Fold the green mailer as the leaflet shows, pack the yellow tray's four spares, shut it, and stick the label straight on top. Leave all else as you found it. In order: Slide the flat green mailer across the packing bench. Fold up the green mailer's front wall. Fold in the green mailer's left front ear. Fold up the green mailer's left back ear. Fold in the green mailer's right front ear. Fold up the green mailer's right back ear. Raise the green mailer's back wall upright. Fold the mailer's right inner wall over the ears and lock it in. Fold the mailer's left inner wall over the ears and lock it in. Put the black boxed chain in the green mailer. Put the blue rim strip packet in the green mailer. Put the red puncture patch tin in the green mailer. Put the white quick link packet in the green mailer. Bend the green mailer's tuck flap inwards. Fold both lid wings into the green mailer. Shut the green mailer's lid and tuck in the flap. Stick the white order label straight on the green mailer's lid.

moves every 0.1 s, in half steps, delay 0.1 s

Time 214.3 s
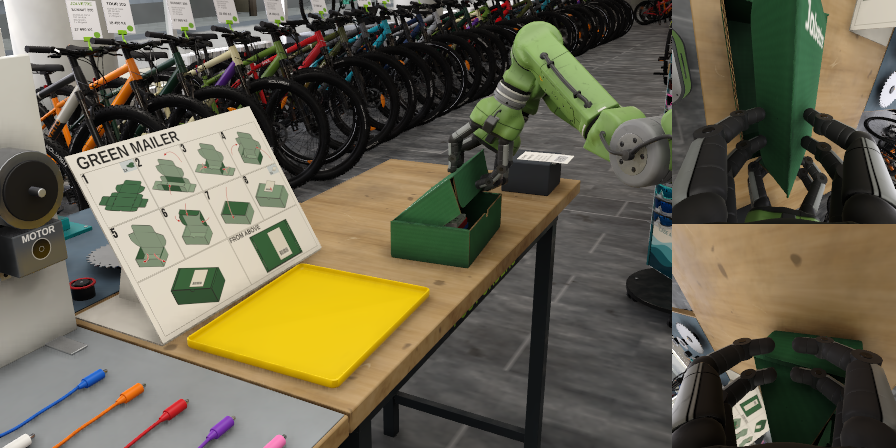C520 R561606601449585508572548450016t519484631i518516631m482514631r482484631e655584564 L558593574460589520420455539041t519529647i518471647m482472646r482529646e610564496

Rm500511504 L510532493508500517500t500499499
L513532490510500519500
Rm500512504 L513528490510500516500i500502500m500502500
L509518495504500510500t500497499i500504499m500504499r500496499
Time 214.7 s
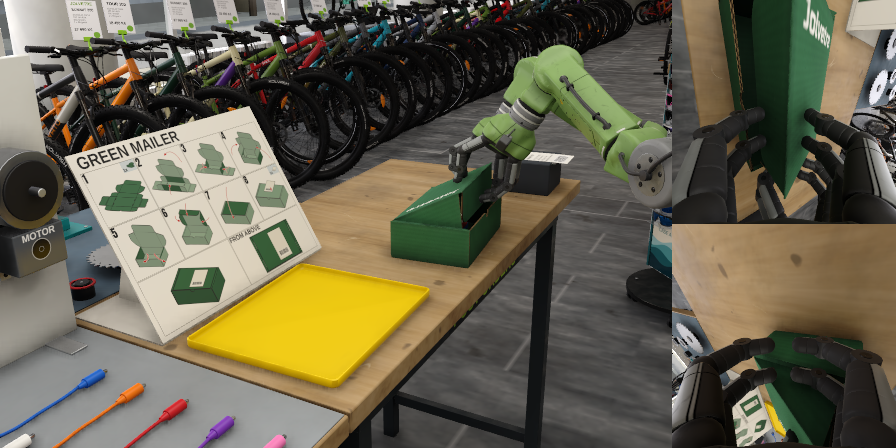C520 R561606601449585508572548450016t519484631i518516631m482514631r482484631e655584564 L561598572450583525426444536043t519530646i518471647m482471647r482530647e614570488

L503508497501500504500t500493499i500509498m500509498r500490498
Lt500492499r500489498
L500504497
Lm500506499
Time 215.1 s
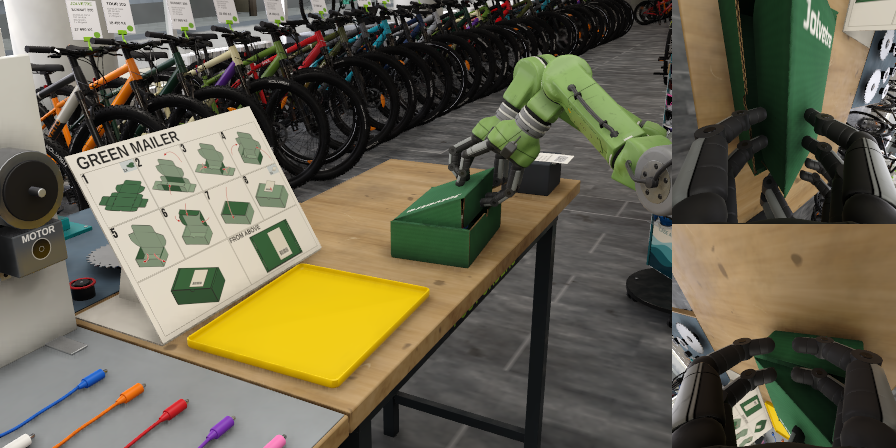C520 R561606601449585508572548450016t519484631i518516631m482515631r482484631e655584564 L561600572447581526427441535039t519529647i518473646m482474646r482529647e615572485

hold
hold
L501500496490500481500t500497499i500503499m500503499r500495499
L504500493482498464500t500499500i500501500m500501500r500499500
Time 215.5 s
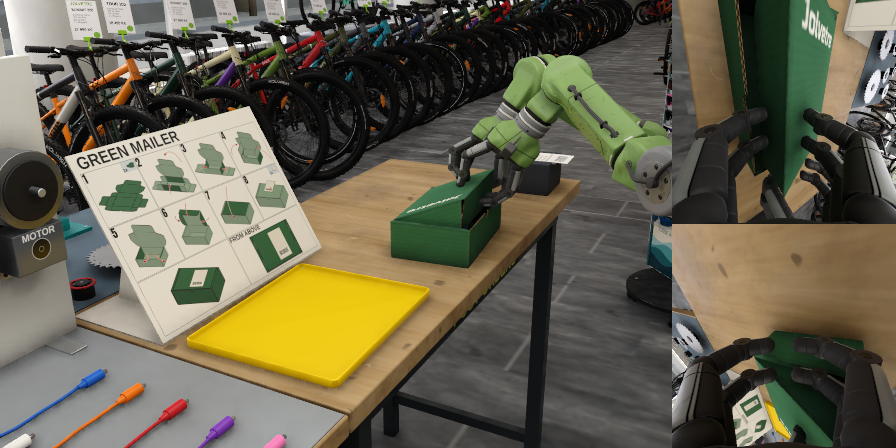C520 R561606601449585508572548450016t519484631i518516631m482515631r482484631e655584564 L562600572448582525427442536038t519528647i518474646m482474646r482528647e615572485

L504504487481498457500t500501500i500499500m500499500r500501500
R501514496 L505512479481500460500
R506498503 L502518476484500466500t500500499i500499500m500499500r500499500
R510478516504502501500m500511504 L502522479488500473500m500499500
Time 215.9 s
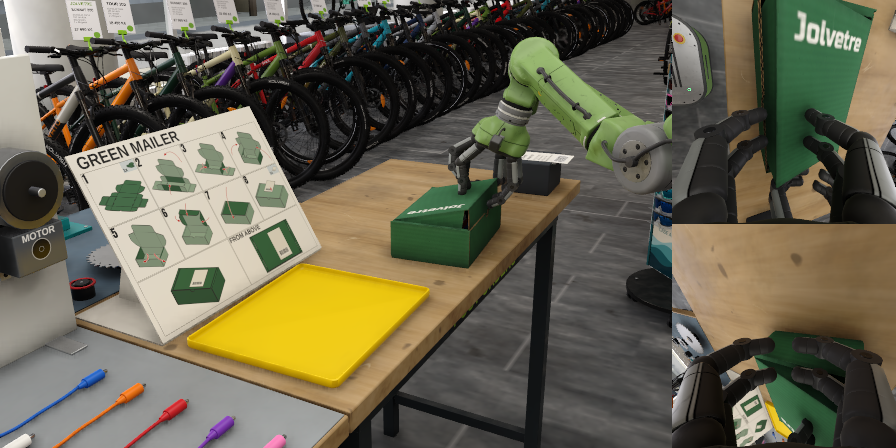C520 R561606601449586508572548450016t519484631i518516631m482516631r482484631e655584564 L563601569473595513414470541041t518530647i518473646m482473646r482532647e610566493

R514458534510500502500 L502520484492500480500t500505500i500493500m500493500r500503500
R516446548517498500500m500497499 L503516489495500489500t500508500i500490500m500490500r500507499
R516442560521496499500m500492497 L503516492496500496500r500508499
R514440564523496500500m500492497 L501518496t500503500r500507500
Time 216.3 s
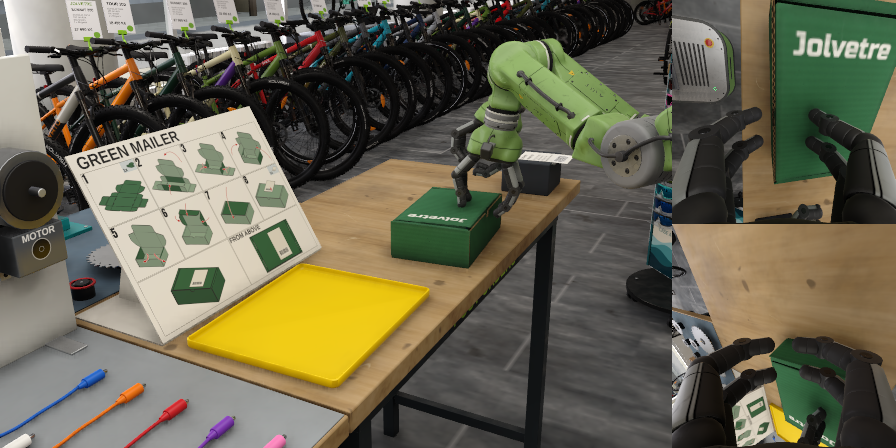C520 R564597609449585514573552455016t519484631i518516631m482523634r482484631e653583566 L564605566485599508411484543054t518536646i518466646m482466646r482536646e607564495

R510450557520496500500m500495498
R509462544516498499500 L499506499r500504501
R505478526510498499500 Lr500505501
R501490510506500500500m500499499
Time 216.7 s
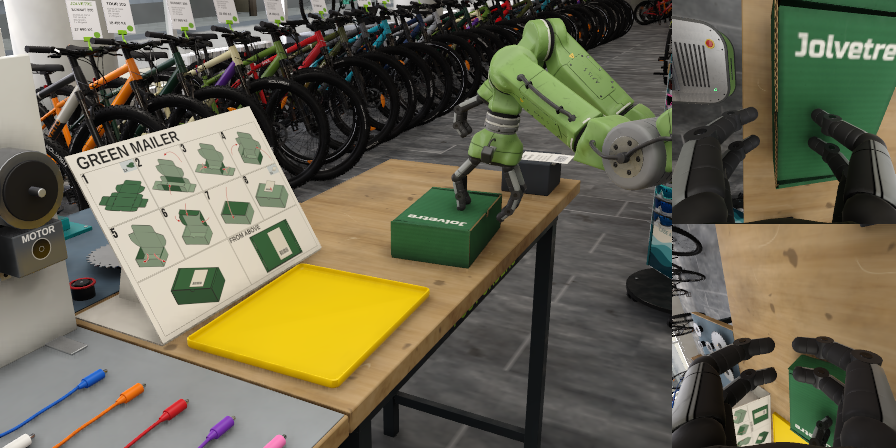C520 R566587621448582524574557464016t519484631i518516631m482517631r482484631e650581570 L564607566485599507411484543059t518538646i518463646m482463646r482538645e607565495

hold
Lr500505502
hold
hold
Rt500498502i500502502m500502502r500498502 Lr500506502
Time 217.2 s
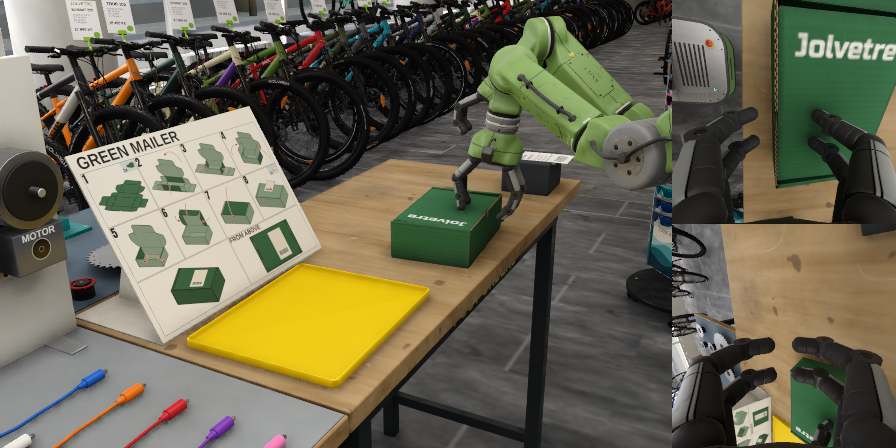C520 R566587622448582525574557464016t519484631i518516631m482516630r482484631e649581570 L564607566485599508411483543059t518538646i518463646m482463646r482538646e607565495

Rt500487510i500514511m500514511r500486511
Rt500468517i500535518m500535518r500465518
Rt500455513i500547513m500547513r500453513
Rt500461505i500541504m500541504r500459504
Rt500477499i500525498m500525498r500475498 Lr500507501
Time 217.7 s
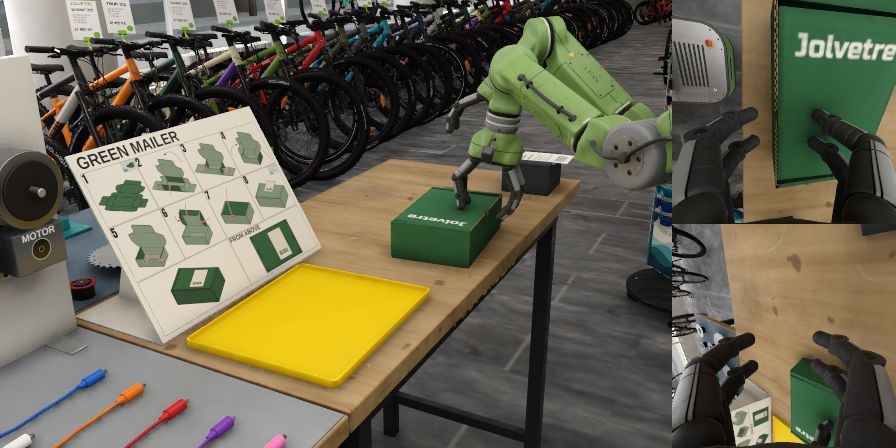C520 R566587622448582525574557464081t519452648i518549649m482549649r482451649e649581570 L564606566485599508411483543059t518538646i518463646m482463646r482538646e607565495

Rt500488498
hold
hold
R523504475504500507500t500502500i500499500m500499500r500501500 L500478492
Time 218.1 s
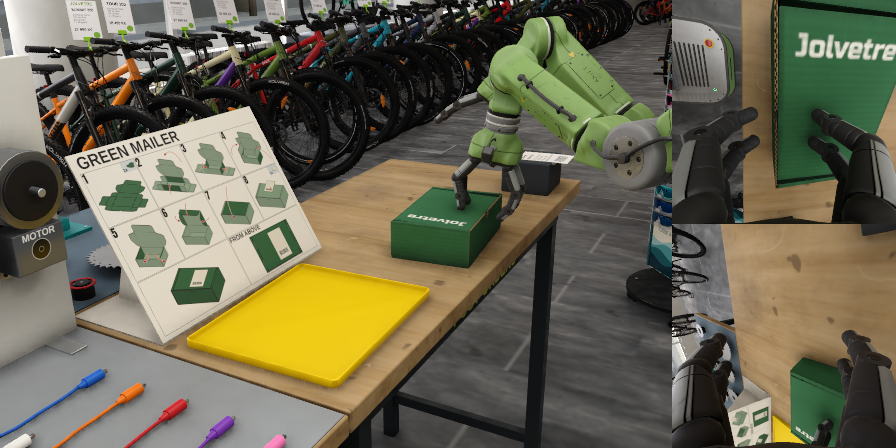C520 R566587622448582525574557464126t519427647i518573647m482574647r482426647e649581570 L564607566485599508411483543059t518538646i518463646m482463646r482538646e607565495

R546508450508502517500t500512500i500494500m500493500r500506500 L499448484t500497500i500503500m500503500r500501501
R566512425512502524500t500513500i500489500m500488500r500511500 L495426474500498500500t500495500i500505500m500505500
R578512414515502527500t500510500i500489500m500489500r500511500 L485424459500496503500r500496499
R582512410515502530500t500506499i500490499m500490499r500510499 L462436437503494509500t500495500i500505500m500505500r500495499
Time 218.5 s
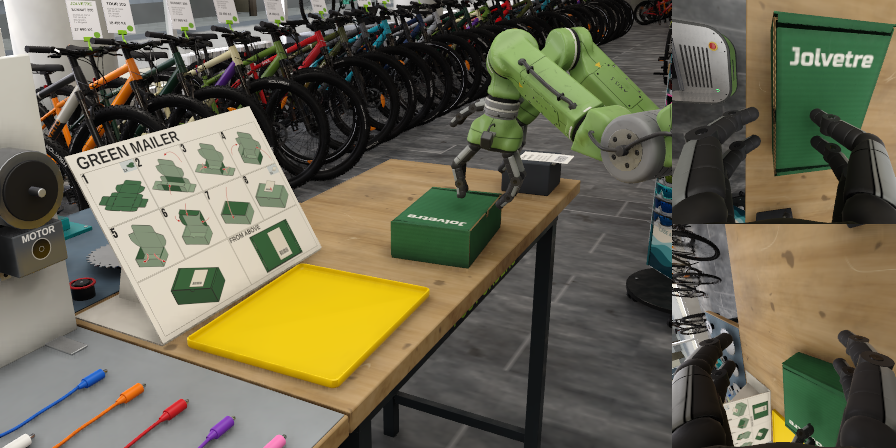C520 R573588613441575530567566467114t519437647i518567647m482566647r482433647e664585559 L563598563486599507411484542054t518535646i518465646m482465646r482541647e607561494

R577512412514502529500t500505500i500490500m500489500r500510500 L436452417504492513500t500495500i500505500m500505500r500495499
R565512426511502526500t500505500i500489500m500489500r500511500e667442442 L422462408504490516500i500505500m500505500r500495500
R549510444510502521500t500505500i500488500m500488500r500512500 L420464408504490516500t500496500i500505500m500505500r500495500
R529508467t500507500i500489500m500489500r500511500 L418464409505490517500t500496500i500505500m500505500r500495500
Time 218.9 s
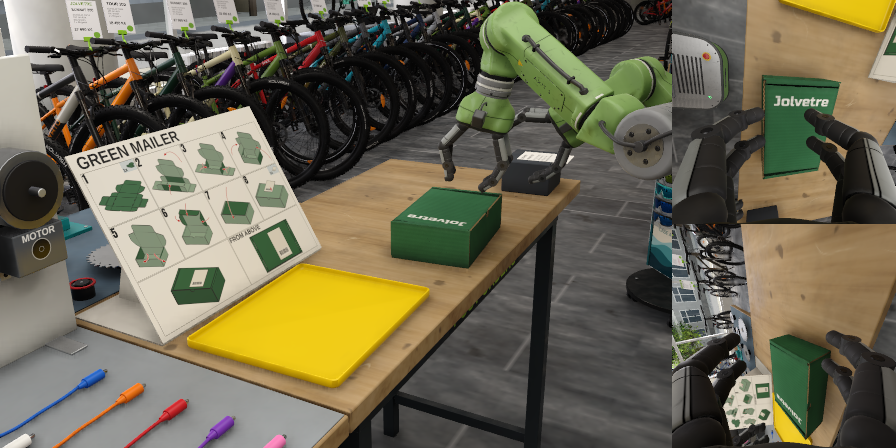C520 R589590596428558538552581473093t519444647i518553647m482552647r482447647e700579542 L551586547477597509410476537043t518529646i518471646m482471646r482535646e608559486

R510504487501498504500t500508500i500489500m500488500r500511500 L420466408505490517500t500496500i500504500m500505500r500495500
Rt500508500i500488500m500488500r500512500 L418464407504490516500t500496500i500504500m500504500r500495500
Rt500508500i500488500m500488500r500512500 L420466408504490516500t500496500i500504500m500504500r500495500
Rt500508500i500488500m500488500r500512500 L431468420503490514500t500496500i500504500m500504500r500495500
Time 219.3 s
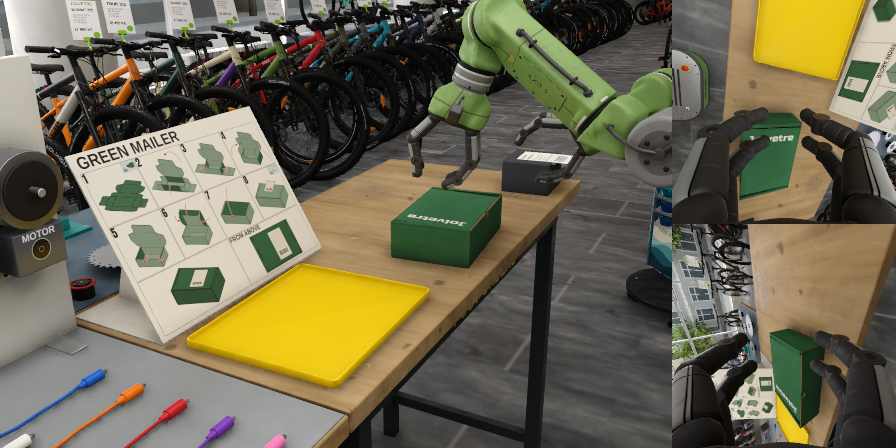C520 R593591592425553539547585475070t519454647i518539647m482538647r482461647e710574541 L534579528466593512411464529032t518524646i518476646m482476646r482529646e608559480

Rt500509500i500488500m500488500r500512500 L446474435501492513500t500496500i500504500m500504500r500495500
Rt500512500i500488500m500489500r500512500 L468484461t500496500i500504500m500504500r500495500
Rt500512500i500494500m500494500r500506500 L488494484500498506500t500496500i500504500m500504500r500495500
Rt500512500i500495500m500496500r500505500 Lt500496500i500504500m500504500r500495500
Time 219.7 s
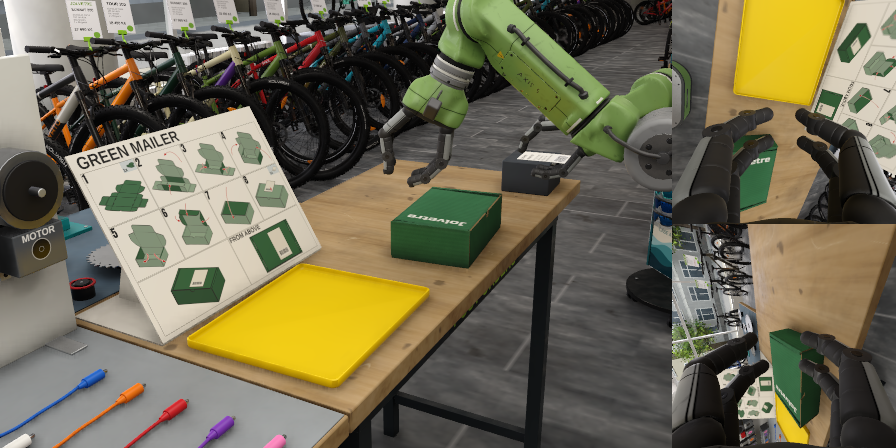C520 R593591592425553539547585475043t519465647i518525647m482524647r482475647e710574541 L522573514459590512413457524022t518519646i518481646m482481646r482523646e605559478

Rt500502500i500495499m500495499r500505499 Lt500496500i500504500m500504500r500495500
Rt500509497i500484494m500484494r500516494 Lt500496500i500504500m500504500r500495500
Rt500505500i500499500m500500499r500501500 Lt500496500i500504500m500504500r500495500
Rt500506499i500495499m500495499r500505499 Lt500496500i500504500m500504500r500495500
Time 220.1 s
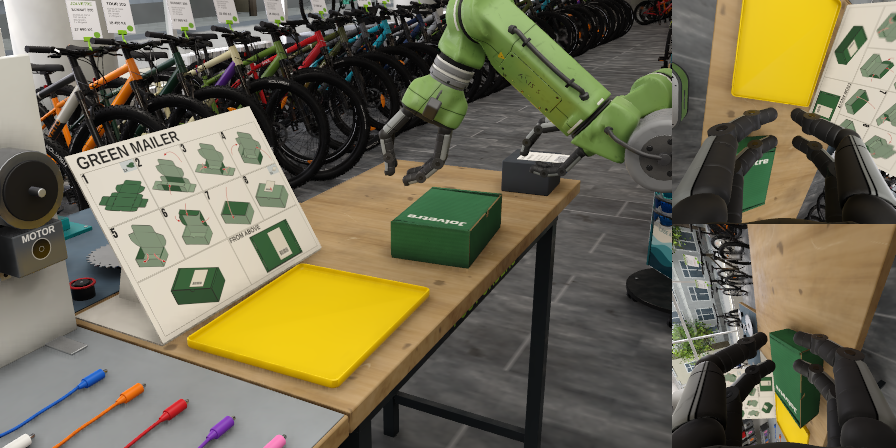C520 R593591592425553539547585475024t519476646i518516645m482515645r482484645e710574541 L522573514457590512413456523012t518514646i518485646m482486646r482517646e606560478

Rt500511497i500488496m500489496r500512496 Lt500496500i500504500m500505500r500495500
Rt500500501i500506501m500506502r500495501 Lt500496500i500504500m500505500r500495500
Rm500510503 Lt500496500i500504500m500505500r500495500
Lt500496500i500505500m500505500r500495500 B500499500
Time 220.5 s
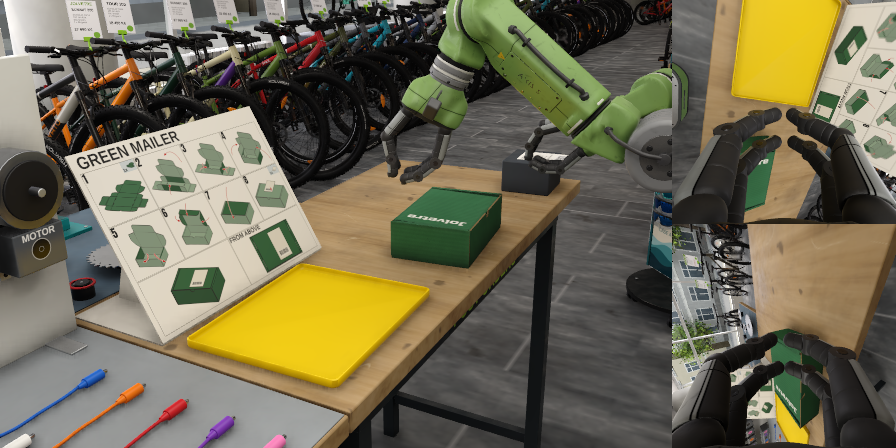C520 R593591592425553539547585475007t519486644i518508643m482509643r482492643e710574541 L522573514457590511413456523003t518509646i518490646m482491646r482512647e606560478

Lt500496500i500505500r500495500 B498494499
Rr500498501 Lt500499500i500502500m500501500r500497500 B495483499
Lt500496498i500506497m500506497r500494497 B491471498
Li500507497m500507497r500494497 B488460497
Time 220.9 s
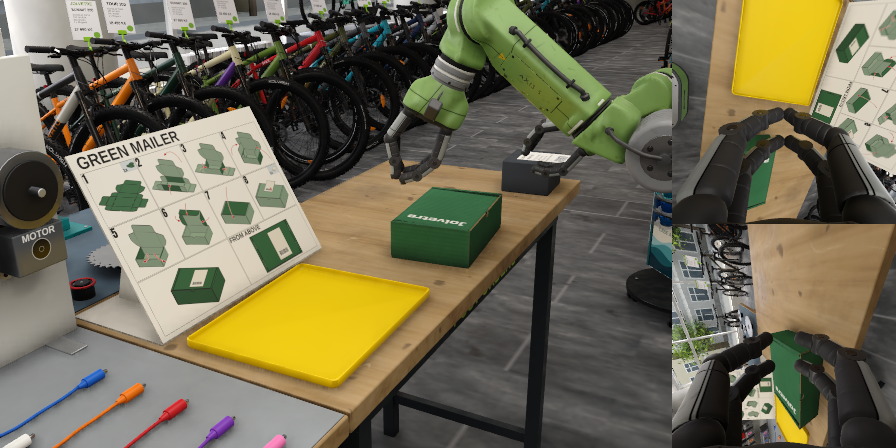C520 R594591593425553539548584476023t519480647i518520646m482520646r482481646e713574543 L523574515458590512413456523000t518506647i518493647m482494647r482508647e608560480

B486452496
B484445497
B482441497
R499500499 B482440496
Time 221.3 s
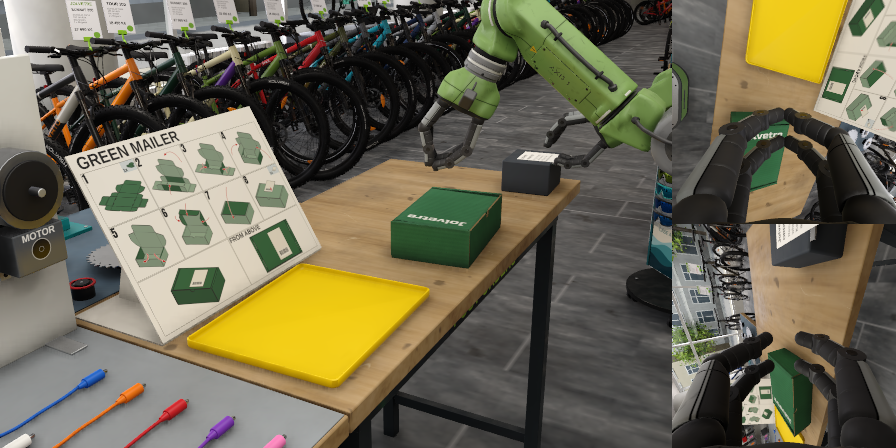C520 R611591609425553540547585475024t519480647i518520646m482520646r482480647e728573556 L539573532457590512414456524000t518506646i518493647m482495646r482507646e623560495

Li500505498m500505498r500495498 B482441496
B483445496
B485451496
B488458497
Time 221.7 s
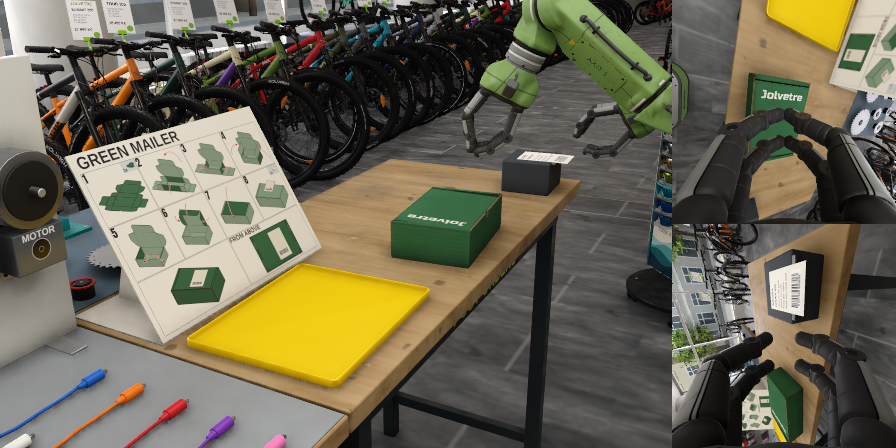C520 R632591628426553540547585474024t519480647i518520646m482520646r482480647e748574574 L559573551457590512414456525000t518506646i518493647m482495647r482507646e642560513

Lr500496498 B490467498
B493479499
B497491499
L494502492501500499500t500497499
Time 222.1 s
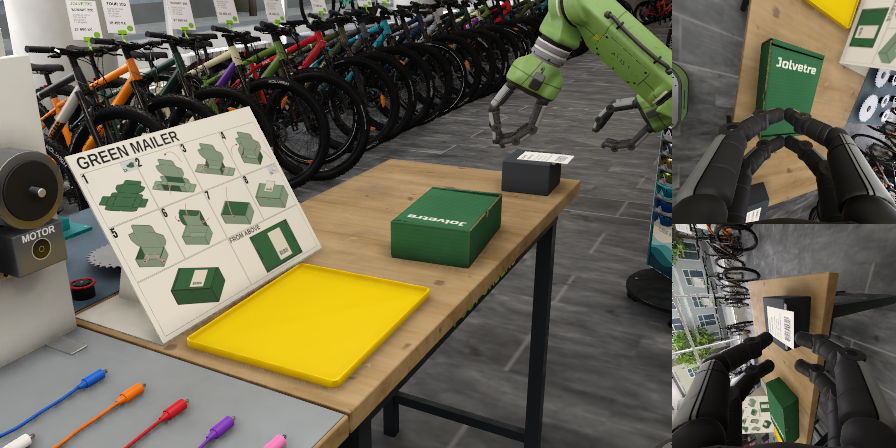C520 R644591639426553541546585474024t519480647i518520646m482520646r482480647e760574584 L571573563457590512414456526000t518506646i518493647m482495647r482507646e653560524

hold
Lt500497498i500504498m500504498
Lt500497498
hold
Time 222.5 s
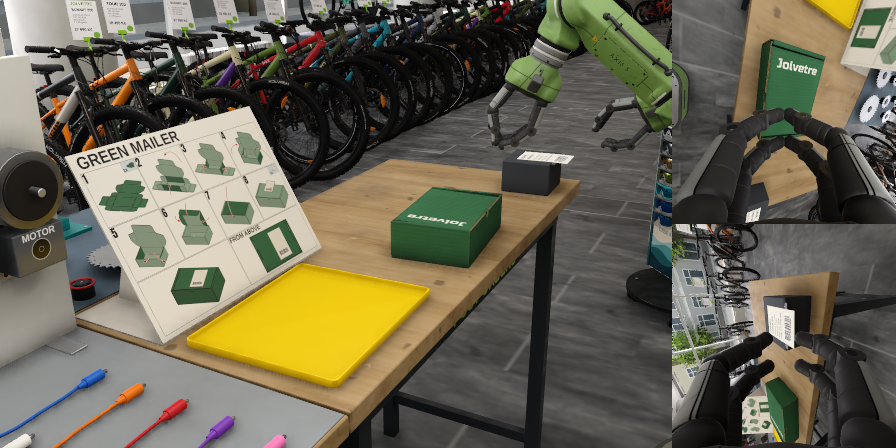C520 R643591638426553541547585474024t519480647i518520646m482520646r482480647e760574584 L569573562458590513414456526000t518506647i518493647m482495646r482507646e653560524

Lr500496498
hold
hold
hold
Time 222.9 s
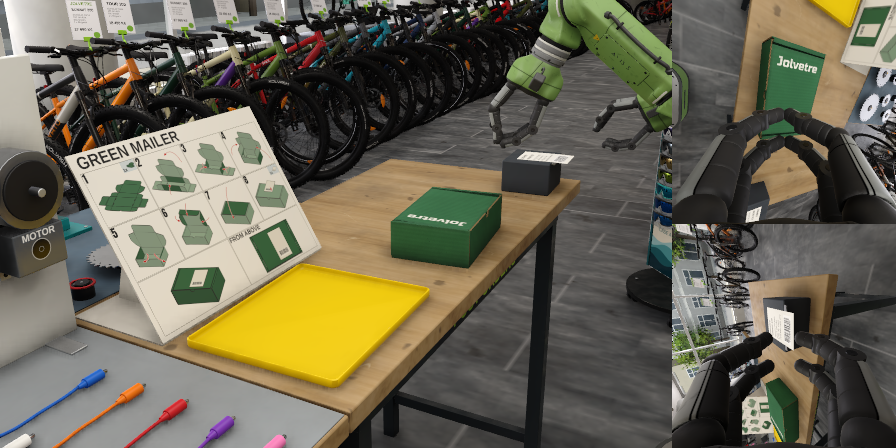C520 R644591638426553541546585474024t519480647i518520646m482520646r482480647e760574584 L571573563458590513414456526000t518506646i518493646m482495646r482507646e653560524

R484522504 Lt500498499
R470546513
R463558517500498500500
R461558517
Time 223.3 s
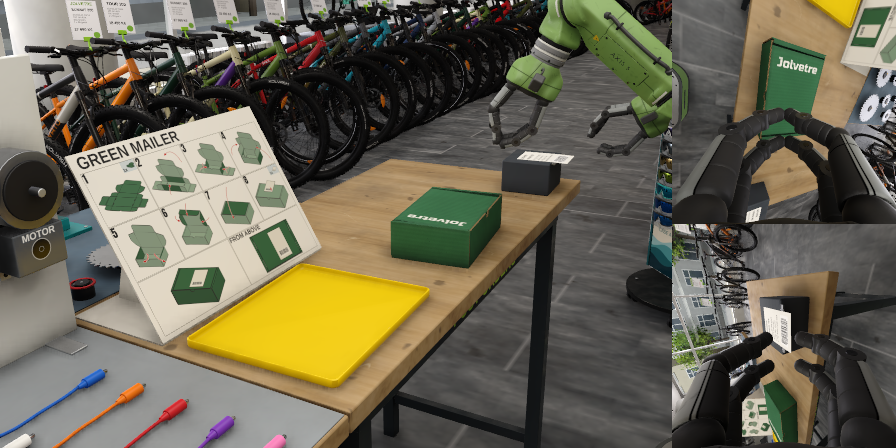C520 R641596639426553541547585474024t519480647i518520646m482520646r482480647e757575585 L570573562458590513414456526000t518506646i518493646m482495646r482507646e653560524

R463542517
R465522516
R466508517
R469502517 Lr500497498
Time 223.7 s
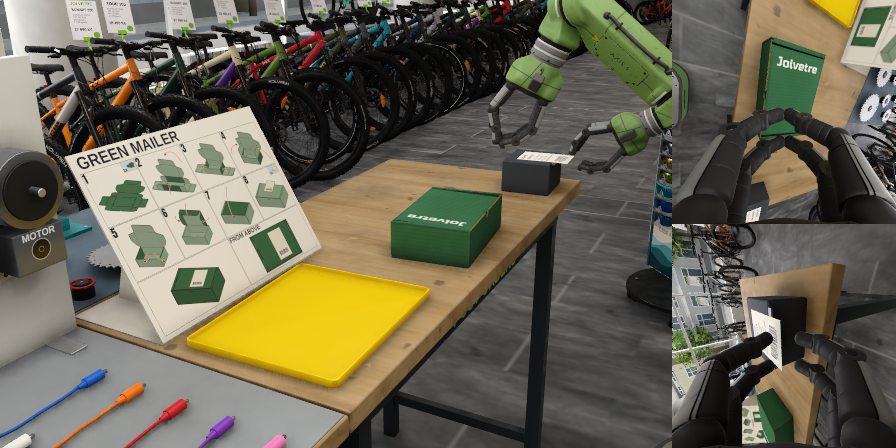C520 R632605643426553540547585474024t519480647i518520646m482520647r482480647e749580588 L570573563458590513414456526000t518506646i518493646m482495646r482507646e653560524

R482500510
Lm500503498
hold
Rt500503500i500498500m500497500r500503500
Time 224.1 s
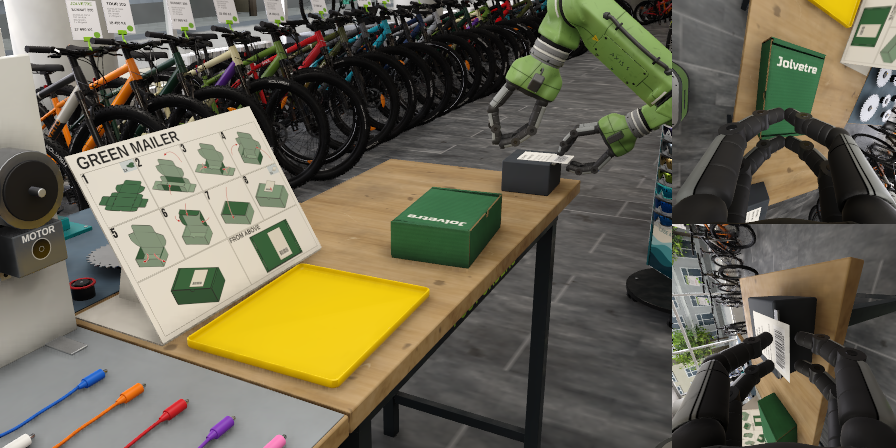C520 R628606646426554540547584474024t519480647i518520646m482520647r482480647e744582589 L570573563458590513414456526000t518506646i518493646m482495646r482508646e653560524

Rt500506500i500496500m500495500r500506500
hold
Rt500506500i500496501m500495500r500506500
Rt500505500i500496501m500495500r500506500 Li500503498
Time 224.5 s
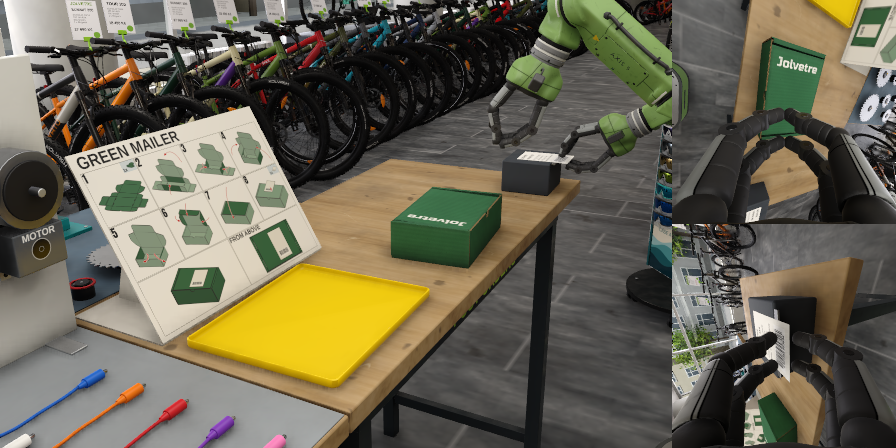C520 R628606646426553540547585474015t519486647i518517646m482516647r482485647e744582589 L570573562458590513414456526000t518506646i518493646m482495646r482508646e653560524

Rt500505500i500495500m500495500r500506500
Rt500505500i500494500m500495500r500506500
Rt500505500i500494500m500495500r500506500
Rt500504500i500494500m500495500
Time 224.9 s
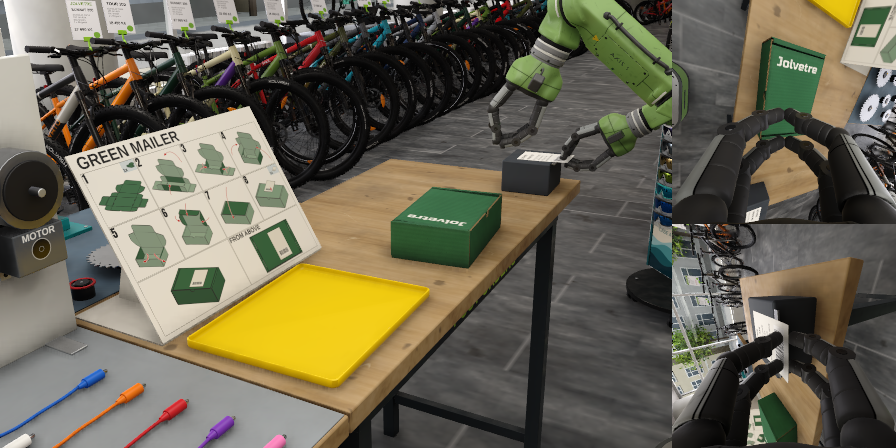C520 R628606646426553540547584474003t519492647i518511647m482510647r482492647e744582589 L570573563458590513414456526000t518506646i518493646m482495646r482508646e653560524

Rt500501499i500494499m500497499r500501499
Rt500507497i500490496m500491496r500510495
Rt500514493i500483491m500482491r500520490
Rt500519490i500477487m500476487r500527485
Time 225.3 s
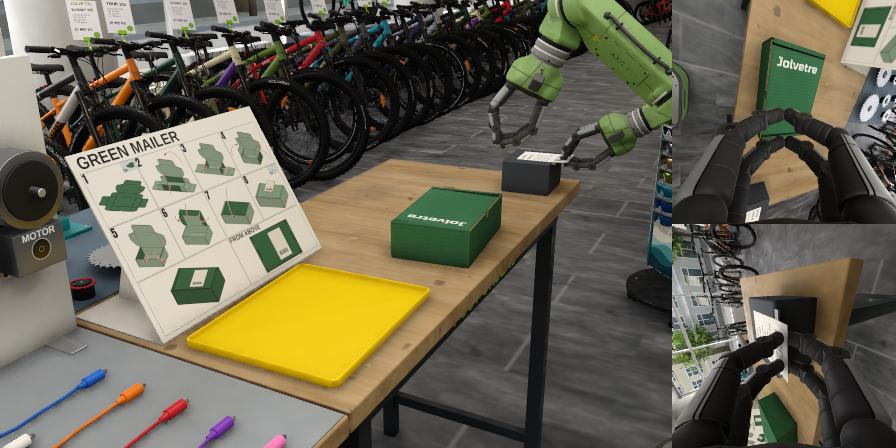C520 R628605646426553541547585474000t519494647i518508647m482508646r482493647e744582589 L570573562458590513414456526000t518506646i518493646m482495646r482508646e653560524

R504498499r500525485
R514488494500500500500t500516491i500478487r500524486
R525476486
R535466481m500479488
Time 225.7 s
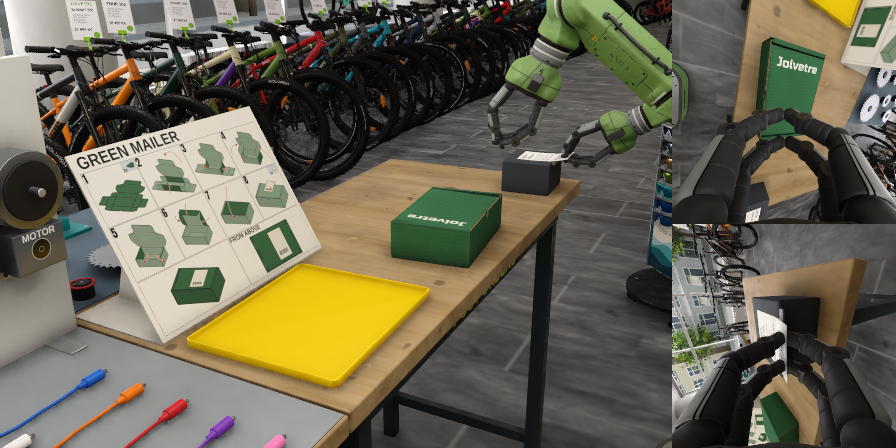C520 R628604645426553541547585475000t519495646i518506646m482506646r482495646e745581589 L570573563458590513414456526000t518506646i518493646m482495646r482508646e653560524

R534458483 Lr500496499
R531446483
R529436481
R520428477 Li500504499
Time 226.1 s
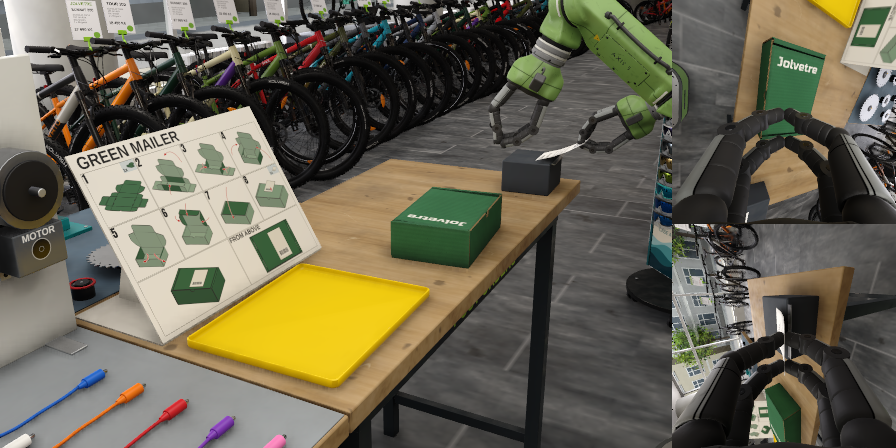C520 R636593641426553541547585475000t519495646i518506646m482506645r482495646e751579587 L570573562458590513414456526000t518506646i518493646m482495646r482508646e653560524

R501432473
R461454468500498500500
R420478464500496500500
R398494462500494500500
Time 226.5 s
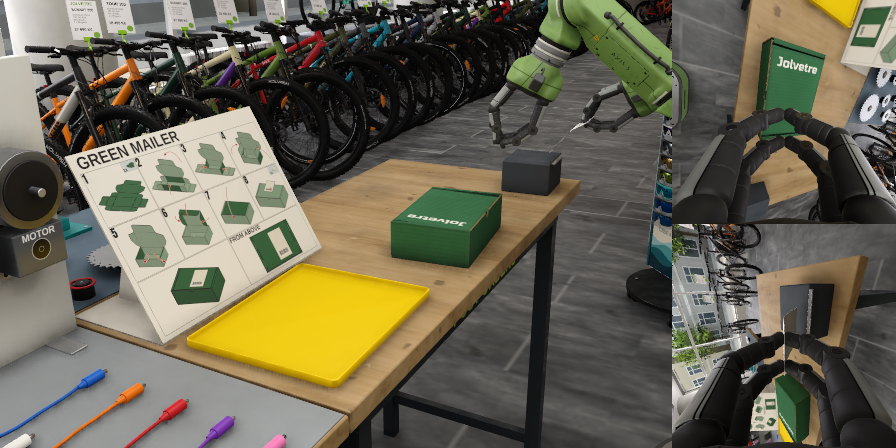C520 R632582635425553540547585475000t519495646i518506646m482506645r482495646e749579592 L570573562458590513414456526000t518506646i518493646m482495646r482508646e653560524

R395502462
R406504467500496500500
R425502471500496500500
R459500482
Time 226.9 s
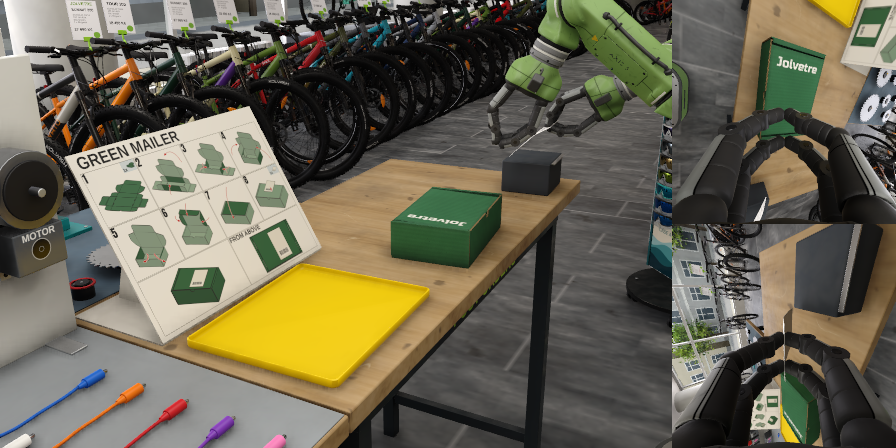C520 R610582628424553538548585477000t519495646i518506646m482506645r482495646e728584600 L570573563458590513414456526000t518506646i518493646m482495646r482508646e653560524

R486498492
hold
hold
hold
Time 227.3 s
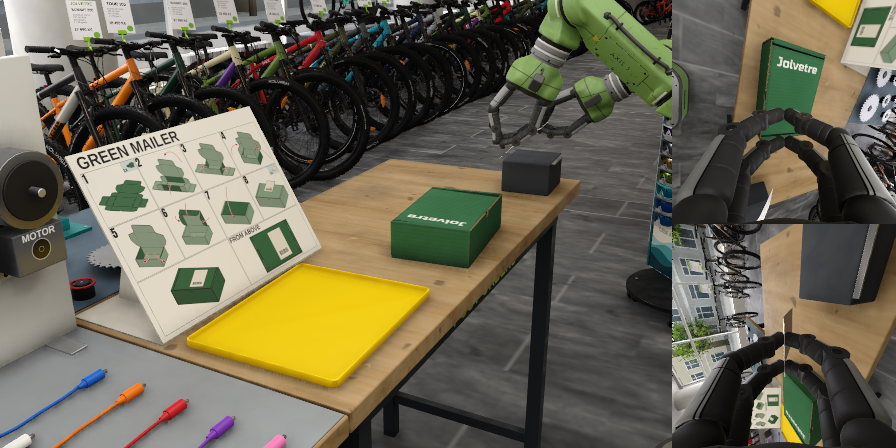C520 R607582626424553537548585477000t519495646i518506646m482506645r482495646e722585600 L570573562458590513414456526000t518506646i518493646m482495646r482508646e653560524

hold
hold
Rt500516491i500480489m500480489r500524485 B501505500
B503515500
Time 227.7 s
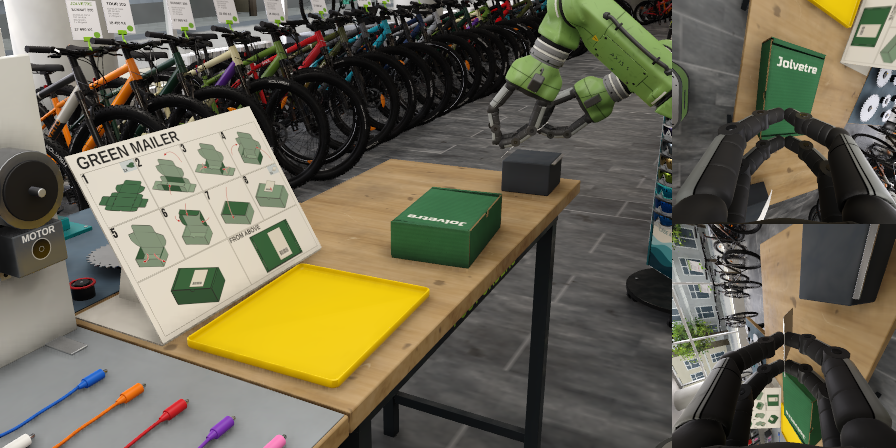C520 R606582626424553537548585477000t519495646i518506646m482506645r482495646e722585600 L570573562458590513414456526000t518506646i518493646m482495646r482508646e653560524

B506526500
B508536500
B510544500
B511551500
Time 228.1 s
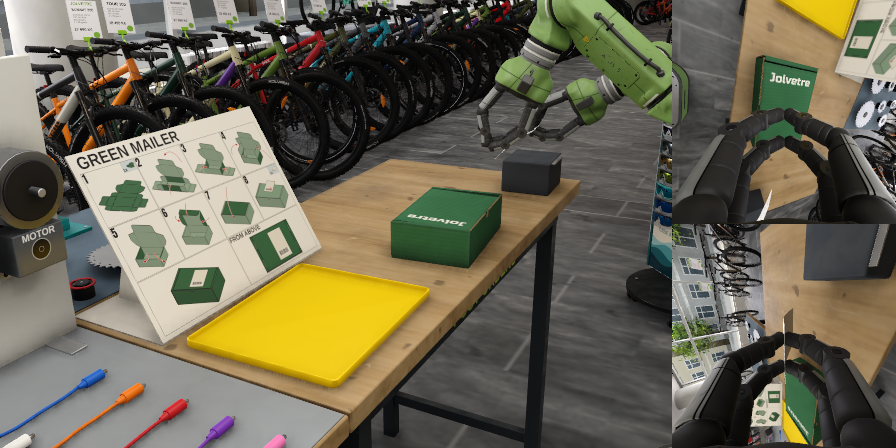C520 R599582618424553537548585477000t519495646i518506646m482506645r482495646e715585593 L562573554458590513414456526000t518506646i518493646m482495646r482507646e646560517

B512557500
B513560500
B514561500
B513560500
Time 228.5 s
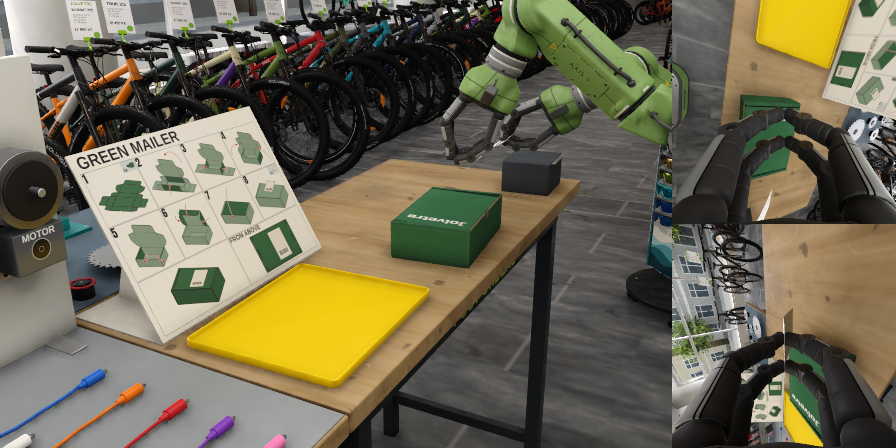C520 R580582599424553537548585477000t519495646i518506646m482506645r482495646e699585576 L544573535458590513414456526000t518506646i518493646m482495646r482507646e629560499

B513558500
B512553500
B511548500
B508540500
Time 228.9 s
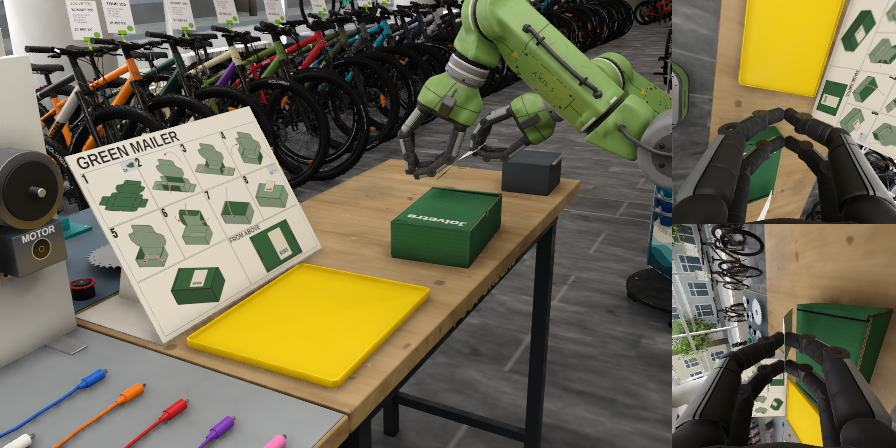C520 R563582581424553537548585477000t519495646i518506646m482506645r482495646e681585558 L526573517458590513414456526000t518506646i518493646m482495646r482507646e611560481

B507531500
B504520500
B502510500
hold
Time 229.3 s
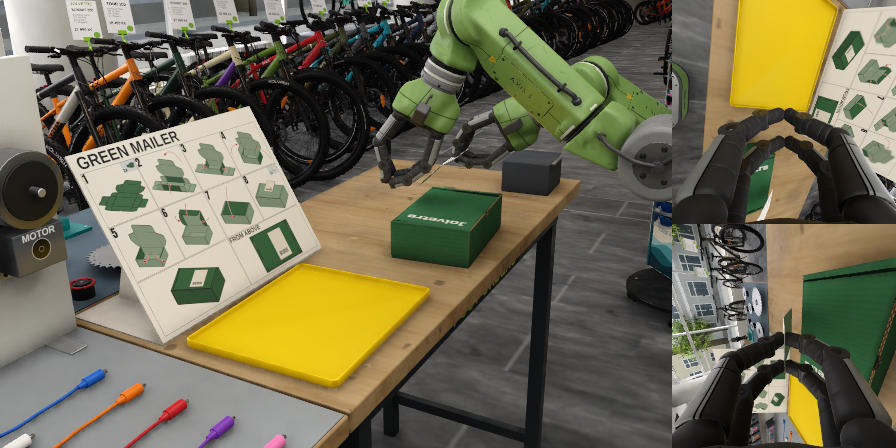C520 R554582572424553538548585477000t519495646i518506646m482506645r482495646e671585547 L518573508458590513414456526000t518506646i518493646m482495646r482507646e602560471

hold
hold
hold
hold
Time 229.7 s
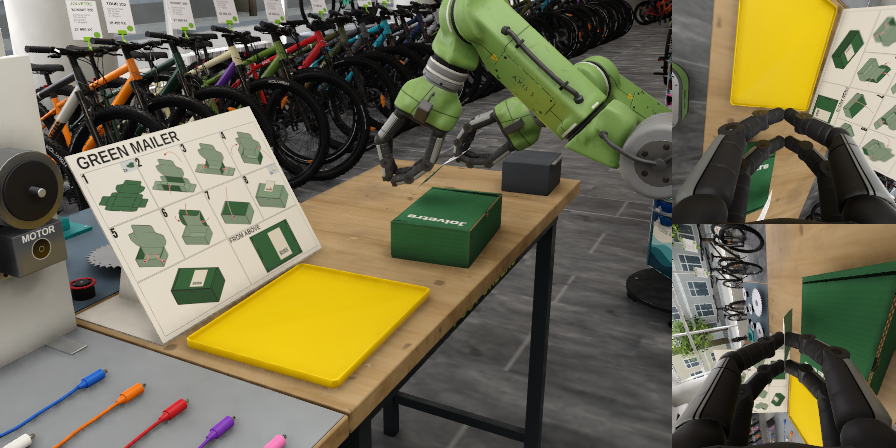C520 R555582573424553537548585477000t519495646i518506646m482506645r482495646e671585547 L519573509458590513414456526000t518506646i518493646m482495646r482507646e601560470

R503518491 L507514527497504492500
R507538490 L519528561493508482500
R513542490499500499500 L525538589490510473500
R517538491497500497500 L530546604488512469500
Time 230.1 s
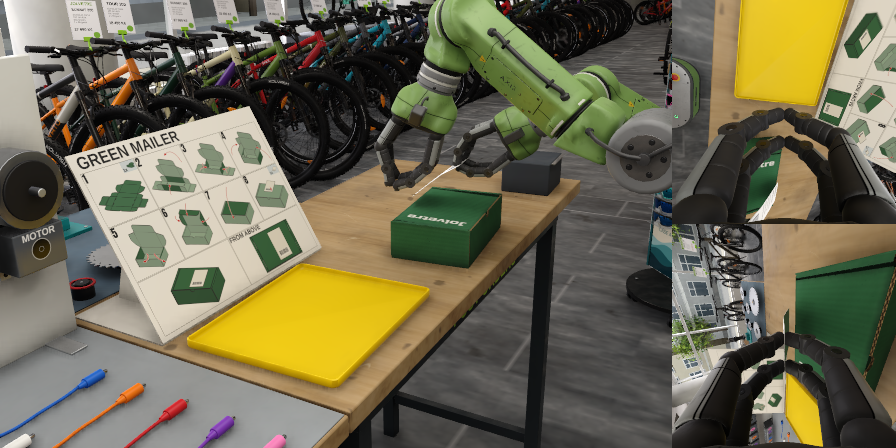C520 R555587571424553537548585477000t519495646i518506646m482506645r482495646e673585547 L521577517467594511411465530000t518506646i518493646m482495646r482507646e599558473

R518534493497500494500 L531550609488514469500
R517530491496500493500 L531548603488514469500
R518526490496500490500 L526540587491512472500
R515526490494500489500 L521530568493510479500
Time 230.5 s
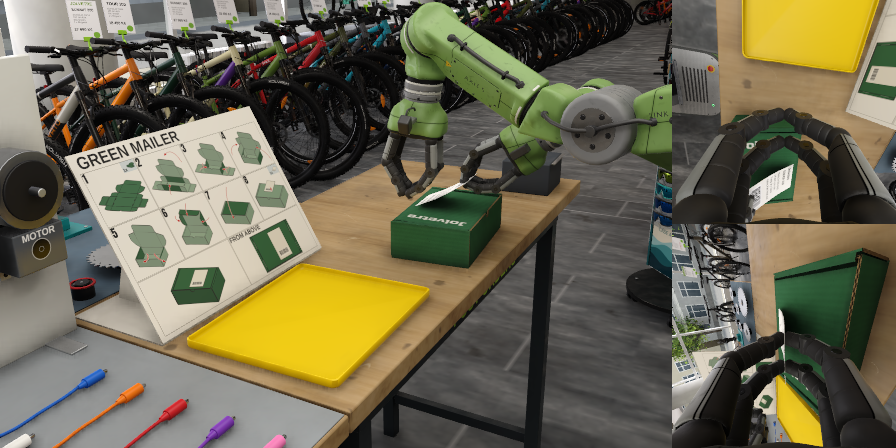C520 R559595570427558536552582475000t519495646i518506646m482506645r482495646e677585547 L527588539490599503409490541000t518506646i518493646m482495646r482507646e588552486

R513524493496500490500 L513516538497506489500
R511520494496500493500 L507504513
R508512494497500494500
R504504496
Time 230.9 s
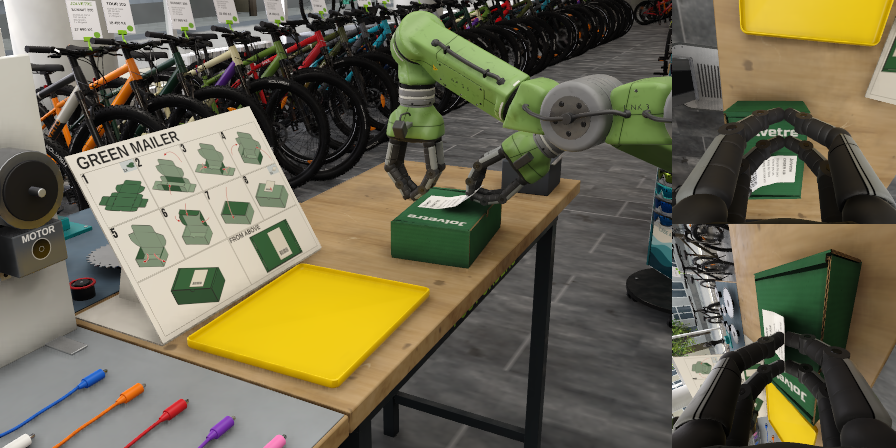C520 R561600569431563534557577472000t519495646i518506646m482506645r482495646e678584547 L530591547498600501411498545000t518506646i518493646m482495646r482507646e584550494

hold
R501500499 Lr500497499
hold
hold
